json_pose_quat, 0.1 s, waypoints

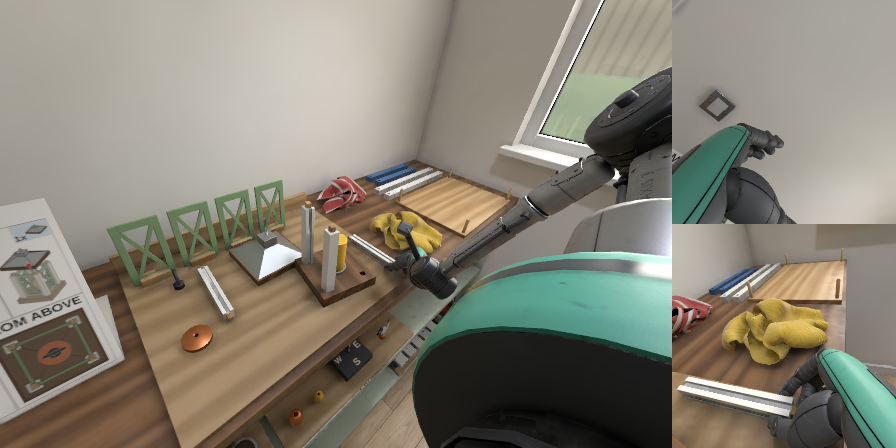R 368 -559 28, 69 -1 -72, -1 -100 0, 5, tips 15 32 124, 15 61 125, 6 43 71, -10 40 63, -21 40 57. L 465 295 500, 22 -97 2, -97 -22 -8, 96, tips 15 12 123, 21 -106 124, 4 -106 125, -13 -107 122, -28 -104 102. Base. Head -44 30. Camera 111 -63 498, 57 -60 -56, -69 -72 7
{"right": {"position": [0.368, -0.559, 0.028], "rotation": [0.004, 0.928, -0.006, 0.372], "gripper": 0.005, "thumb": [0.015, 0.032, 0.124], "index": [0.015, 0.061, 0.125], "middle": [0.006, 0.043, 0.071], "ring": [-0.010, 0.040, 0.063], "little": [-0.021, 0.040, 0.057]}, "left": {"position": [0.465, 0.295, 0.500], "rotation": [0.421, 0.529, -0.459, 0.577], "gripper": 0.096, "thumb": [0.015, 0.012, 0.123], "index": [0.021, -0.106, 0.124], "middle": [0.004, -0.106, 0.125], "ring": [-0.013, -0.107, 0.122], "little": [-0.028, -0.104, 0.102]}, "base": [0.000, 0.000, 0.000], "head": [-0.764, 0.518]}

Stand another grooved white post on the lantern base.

{"right": {"position": [0.368, -0.559, 0.042], "rotation": [0.002, 0.928, 0.000, 0.373], "gripper": 0.000, "thumb": [0.019, 0.062, 0.111], "index": [0.021, 0.032, 0.111], "middle": [0.006, 0.043, 0.069], "ring": [-0.010, 0.040, 0.061], "little": [-0.020, 0.040, 0.056]}, "left": {"position": [0.464, 0.295, 0.499]}, "head": [-0.762, 0.519]}
